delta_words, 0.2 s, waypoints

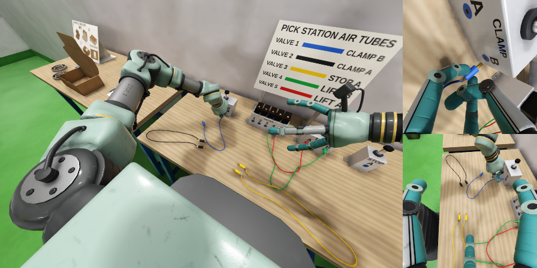R 246 294 253, -63 58 51, 77 40 50, 142, tips 0 -82 147, 71 41 147, -71 41 147. L 136 554 581, 40 85 34, 39 -50 78, 19, tips 0 -28 102, 12 -1 146, -12 -1 145. Base. Head 33 52. Camera 611, 0 79 61, 100 0 0

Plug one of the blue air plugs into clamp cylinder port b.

R right 0 L right 2 down 2 away 4 tipaway 0 close 15t500500499i484501493m516501493 B500500500
